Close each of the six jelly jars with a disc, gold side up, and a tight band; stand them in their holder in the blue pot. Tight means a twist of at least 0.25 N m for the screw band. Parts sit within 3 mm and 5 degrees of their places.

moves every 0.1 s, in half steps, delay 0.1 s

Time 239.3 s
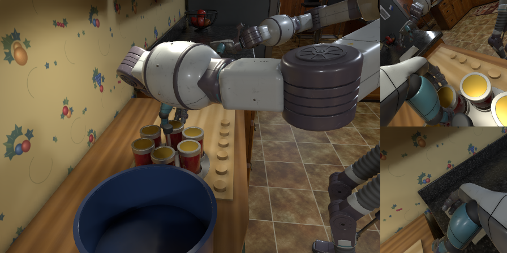C530 R514597572432554451441500581078t522509653i530607654m506607654e667562633 L483609444500600501450501413059t523483653i534403655m508404655e550542352

L500500500500502500500t501476496i498512498m501511497
L502500500500504500500t500492499i499504499m500504499
L502500500500506500500t500501500i500499500m500499500
L500496500500506500500
L500488500i500499500m500499500
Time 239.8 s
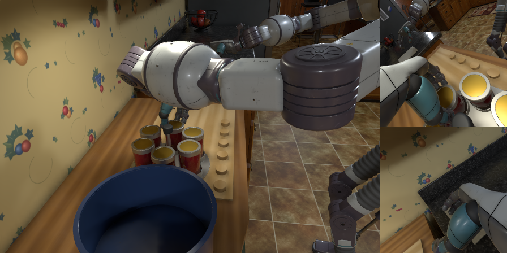C530 R514597572432554451441500581078t522509653i530607654m506607654e667562633 L483609444499600501448501414061t522484653i535402654m508403655e550542353

L500476500t500501500m500499500e498486498
L500466500t500502500i500497500m500497500e498482498
L500460500t500505500i499494500m500494500
L500452500t499506500i499493500m501492500
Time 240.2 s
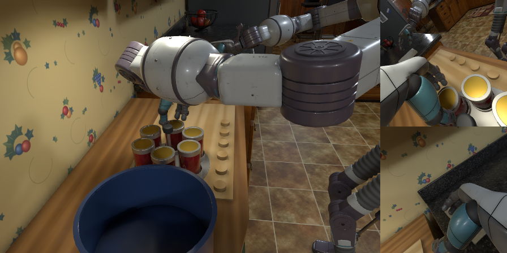C530 R514598572432554451441500581078t521509653i530607654m506607654e666563633 L483605444500600501447501415064t523486653i535401654m508401655e550540353

L501448496500496500500t499504500
L499442482500476500500t499501500
L494446463500454500500
L495468444500432498500e563474425
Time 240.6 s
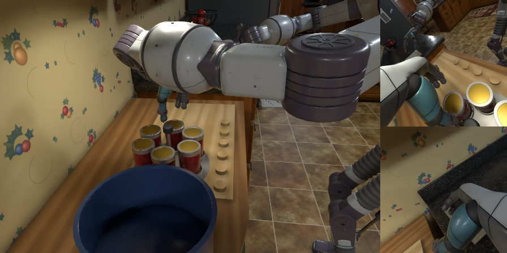C530 R514598572432554451441500581078t522509653i530607654m506607654e667562633 L483595443499600501452501412077t522491653i534394654m509394655e551537350

L494492436502422498500e577474418
L493510434500418498500
L492516440500422500500
L494516452500436500500
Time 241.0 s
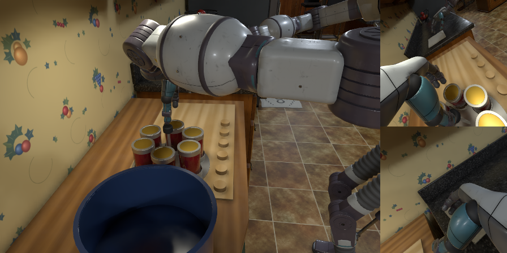C530 R514597572432554451441500581078t522509653i530607654m506607654e667562633 L481591431500600500502500400076t521490653i534394654m509393655e564533335

L496512465502454500500
L499508482502474500500
hold
hold
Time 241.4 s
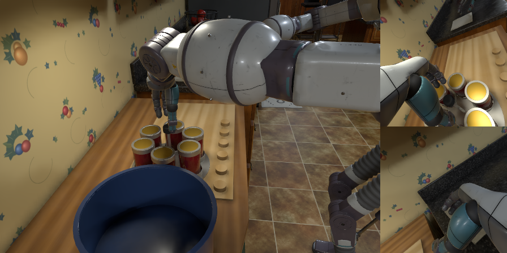C530 R514597572432554451441500581078t522509653i530607654m506607654e667562633 L480594424501600500536500407076t521490653i534394654m509393655e573531328

L498500500
hold
hold
L500516498t500497500i500504500m500504500
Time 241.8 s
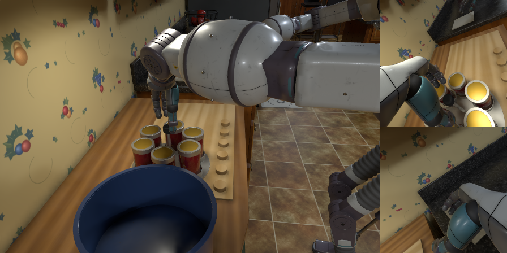C530 R514597572432554451441500581078t522509653i530607654m506607654e666562633 L480594424500600501536500407076t521490653i534394654m509393655e574531328

L498532498t500493500i500507500m500507500
L498546498t500490500i500510500m500510500
L498544500t500489500i500511500m500510500
L500538500t500490500i500511500m500511500
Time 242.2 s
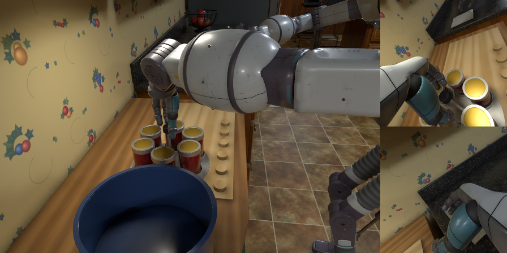C530 R514597572432554451441500581078t522509653i530607654m506607654e666562633 L480601424500600501536500407060t522483653i534402654m509402655e573533328

L502530500t500491500i500511500m500511500
L500516500500502502500t500491500i500511500m500511500
L500506500500504500500t500490500i500511500m500511500
L500500500500502500500t500490500i500511500m500511500
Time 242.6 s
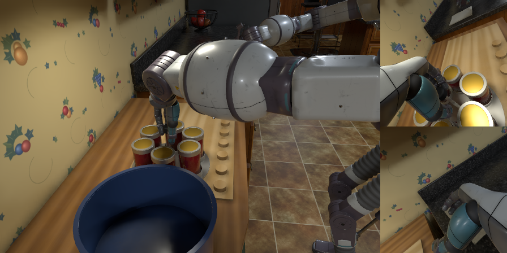C530 R514597572432554451441500581078t522509653i530607654m506607654e666562633 L480606423500600500535500407034t522471654i534417655m509416655e573534328

L500500500500498500500t500489500i500510500
Lt500489500i500505500m500506500
Lt500495500i500501500m500505500
Lt500500499i500502499m500501499
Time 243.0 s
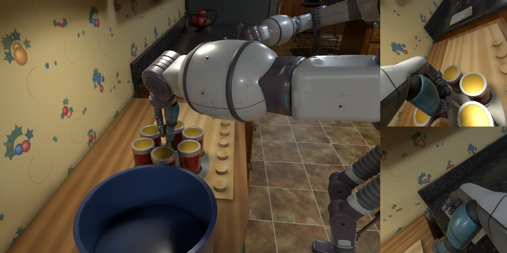C530 R514597572432554451441500581078t522509653i530607654m506607654e666562633 L480606423500600500536500407012t522459654i534426655m509426655e573534328

Lt500494497i499505498m500503498
Lt501487496i498508498m499505497
Lt502481494i498510497m499508497
Lt502477492i498512496m499508496
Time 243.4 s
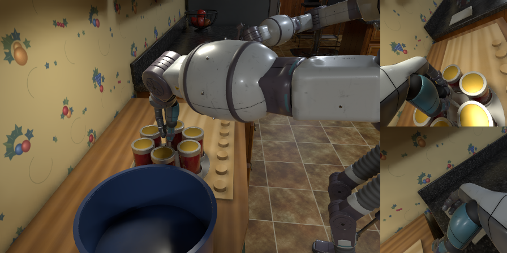C530 R514597572432554451441500581078t522509653i530607654m506607654e666562633 L480606423500600500536500407006t522456652i533428654m509431652e573534328

L500496502i498513495
L499490504i497514495m500505498
L499472504
L497450504
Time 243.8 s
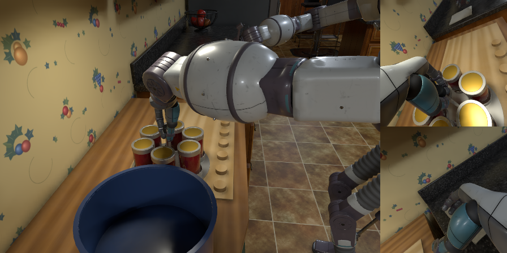C530 R514597572432554451441500581078t522509653i530607654m506607654e666562633 L480606423500600500536500407002t521454652i534428654m508434651e573534328

L497420504t503479492i498513495
L499390504
L506376503e505470495
L508360501e502476498
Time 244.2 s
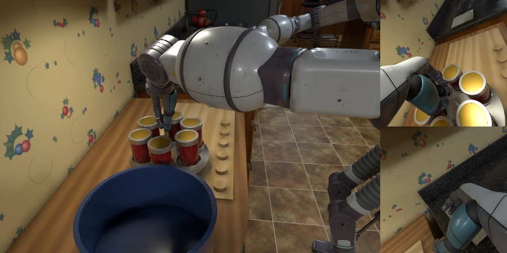C530 R513597572432554451441500581078t522509653i530607654m506607654e666562633 L479595423500600500536500407003t521454652i534428654m509433653e573533328

L507364497500498500500e502480498
L503378492e502482498
L503410468500492500500e514486490
L499428443502488500500e528490480
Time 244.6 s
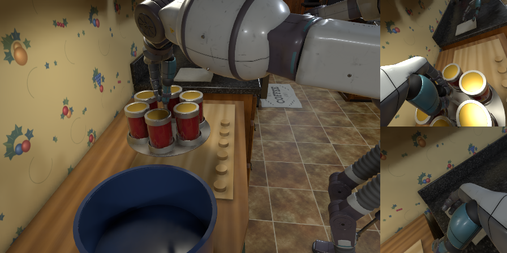C530 R513598572432554451441500581078t522509653i530607654m506607654e667562633 L480574422500600500537500407003t521454652i534428654m509433653e574528327

L499448419502482500500e539486472
L503468409500480500500
L501478407500480500500
L501478409502480500500
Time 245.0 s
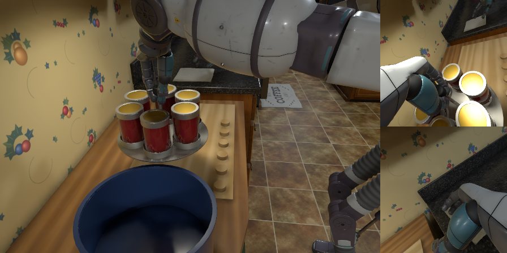C530 R513598572432554451441500581078t522509653i530607654m506607654e667562633 L478568406500600500548500412003t521454652i534427654m509433653e581526322

L500478413502480500500
L502478413500480500500
L500478413500480502500
L501478409500480502500
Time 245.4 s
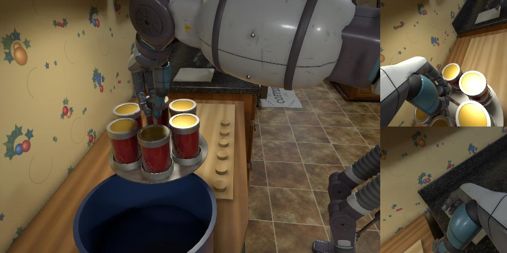C530 R513598572432554451441500581078t522509653i530607654m506607654e667562633 L477569387501600500560499420003t521454652i535427654m509433653e590526317

L503478409502480502500
L501476411502480500500
L500476413500480500500
L500476415500480502500
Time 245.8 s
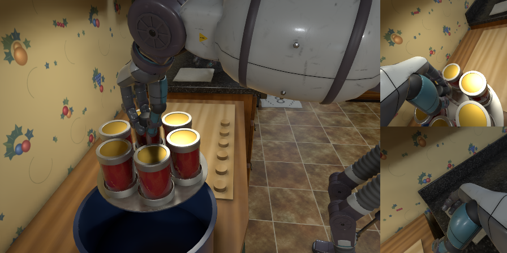C530 R513597572432554451441500581078t522509653i530607654m506607654e666562633 L476569368501600500571500429003t521454652i535427654m509433653e598525313

L503476419500482502500
L504476430502484502500
L503476444500486502500
L505476460500490502500e509504495
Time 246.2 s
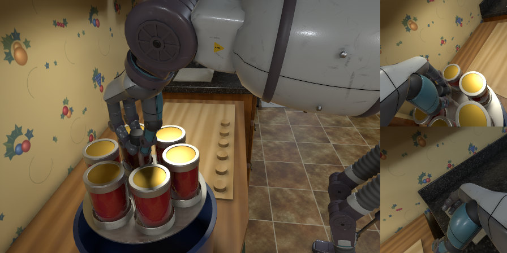C530 R513598572432554451441500581078t522509653i530607654m506607654e667562633 L475569351501600500579500439003t521454652i535427654m509433653e603524311

L505476483e502508498
L504474499
hold
hold
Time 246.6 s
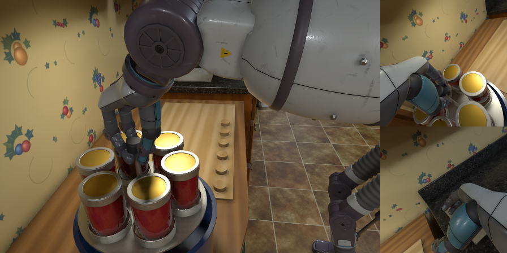C530 R513598572432555451441500581078t522509653i530607654m506607654e666562633 L475569347501600500581499441003t521454652i535427654m509433653e605525311

hold
hold
L508474503
L509472506
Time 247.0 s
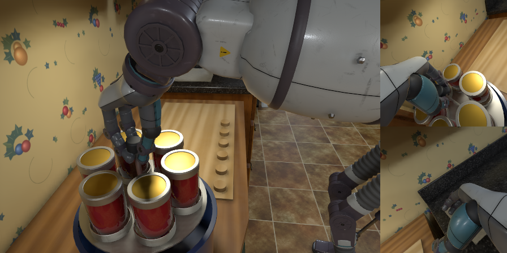C530 R513598572432554451441500581078t522509653i530607654m506607654e667562633 L475569347501600500581499441003t521454652i535427654m509433653e604525311

L511470508
L511470506
hold
L506474503
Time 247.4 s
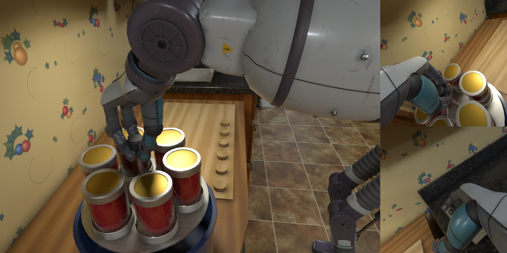C530 R513598572432554451441500581078t522509653i530607654m506607654e667562633 L475568348501600500581499441003t521454652i535427654m509432653e605525310

hold
hold
L506476503
L506478501502500502500
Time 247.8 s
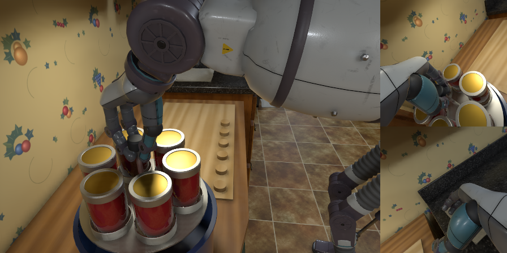C530 R513598572432555451441500581078t522509653i530607654m506607654e667562633 L475568348501600500581499441003t521454652i535427654m509433653e605525310

L506480499
L504484499502502502500
L504488499
L504494501
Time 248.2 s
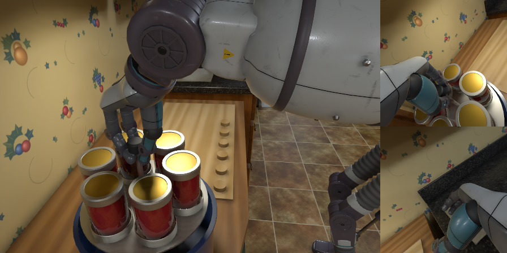C530 R513598572432554451441500581078t522509653i530607654m506607654e667562633 L475570347500600500580500441003t521454652i535427654m509433653e605525310

L506500503
L505504505
L505504505
L506502503
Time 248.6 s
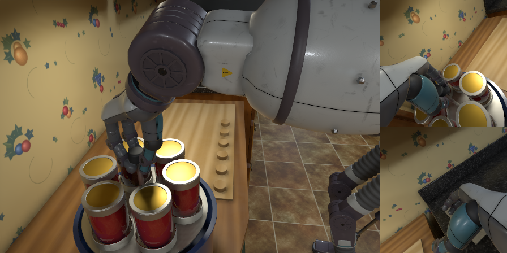C530 R513598572432555451441500581078t522509653i530607654m506607654e666562633 L475575347500600500580500441003t521454652i535427654m509433653e605525310

L506492503
hold
hold
hold
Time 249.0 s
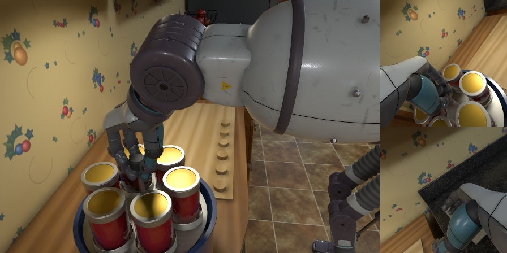C530 R513598572432555451441500581078t522509653i530607654m506607654e667562633 L475578347500600500580500440003t521454652i535427654m509433653e605525310

hold
L506478503
L506494503
L507512505
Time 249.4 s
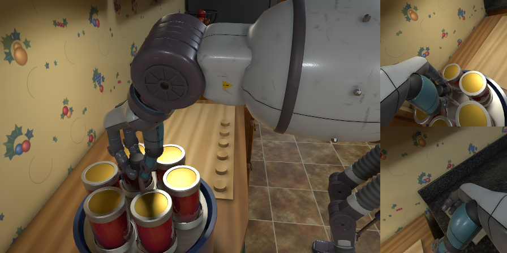C530 R513598572432554451441500581078t522509653i530607654m506607654e667562633 L475578347500600500580500440003t521454652i535427654m509433653e605525310

L507526505
L507528505
L507528505
L507530505
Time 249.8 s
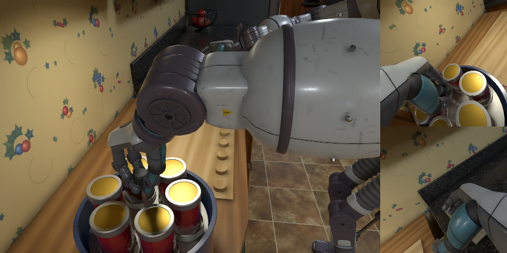C530 R513598572432555451441500581078t522509653i530607654m506607654e667562633 L475588347500600500580500440003t521454652i535427654m509432653e606525310

L507530505
L507528505
L505522505
L505514505
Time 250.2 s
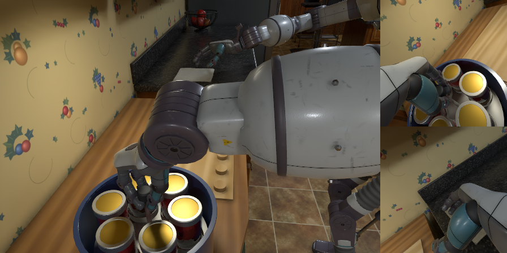C530 R513598572432555451441500581078t522509653i530607654m506607654e667562633 L476599347500600500580500440003t521454652i535427654m509433653e605525310

L505504505
L505496505
L506490503
L506486503
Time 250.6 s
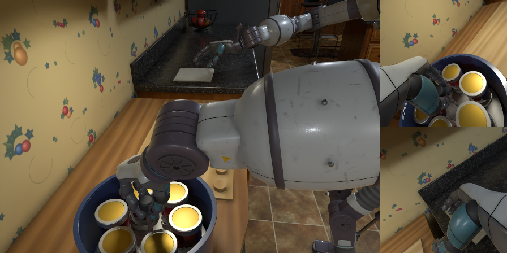C530 R513598572432555451441500581078t522509653i530607654m506607654e666562633 L476605348500600500580500440003t521454652i535427654m509433653e604525311

L506484503
L506484503
L506482503
hold
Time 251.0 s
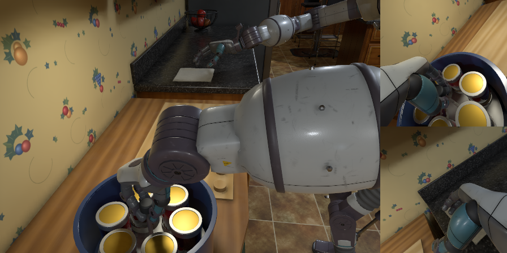C530 R513598572432554451441500581078t522509653i530607654m506607654e667562633 L476607348500600500580500440003t521453652i535427654m509433653e603525311

hold
L506498503500500500500t502490497i498507498m500503498
L506500503t500501500i500501500m500501500
Li500499500m500499500
Lm500499500
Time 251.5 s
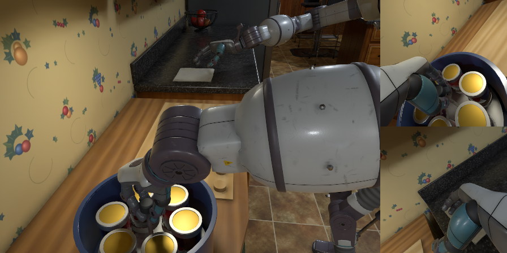C530 R514598572432554451441500581078t522509653i530607654m506607654e666562633 L476607348500600500580500441005t520455652i535426655m509432653e603525311

Lt501500500i500499500m500499500
Lt501501500i500499500m500498500
Lt500505500i500495500m500494500
L502494500t500511500i500491499m500486500
L502470500t501513501i499489500m500482501
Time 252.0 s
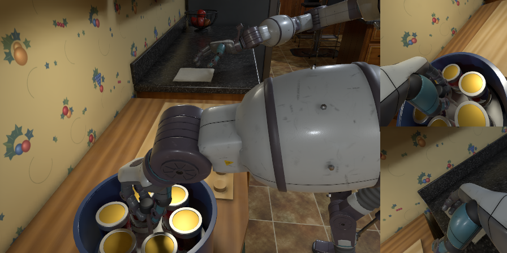C530 R514598572432554451441500581078t522509653i530607654m506607654e666562633 L476607348500600500580500441010t521457652i535423655m509429653e603525311

L502442500t501513501i499490500m500483501
L504418501t501512501i499491500m500488500e513500494
L510408502t500512500i500490500m500491500
L528412505t500510500i500491500m500493500
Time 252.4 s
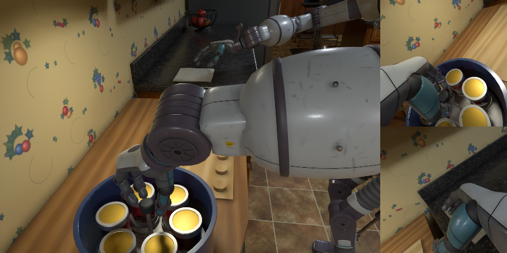C530 R514598572432554451441500581078t522509653i530607654m506607654e666562633 L476597348500600500580500440043t521473653i534410655m509408654e605525310

L551426509t500506500
L573442512m500499500
L587456514
L591468515e582494483
